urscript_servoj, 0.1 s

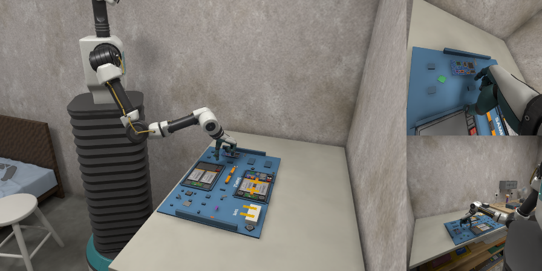R joints 17 16 91 29 -73 -21, 523 -295 48, 0 -1 -100, 93 37 -1, 48, tips 15 4 124, 15 90 125, 6 43 75, -10 41 66, -21 40 59. Torso joints 458. Base. Camera 225 -1459 682, 15 90 -40, 99 -16 0
servoj([0.2901, 0.2874, 1.5874, 0.5088, -1.2742, -0.3707])
rq_move(128)
set_thumb([0.015, 0.004, 0.124])
set_index([0.015, 0.090, 0.125])
set_middle([0.006, 0.043, 0.075])
set_ring([-0.010, 0.041, 0.066])
set_little([-0.021, 0.040, 0.059])
set_torso([0.458])
set_base([0.000, 0.000, 0.0000])

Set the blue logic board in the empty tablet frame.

servoj([0.4269, 0.2634, 1.4271, 0.6777, -1.3723, -0.7244])
rq_move(129)
set_index([0.014, 0.089, 0.125])
set_ring([-0.010, 0.041, 0.065])
set_little([-0.022, 0.040, 0.059])
set_base([0.000, 0.000, -0.0003])
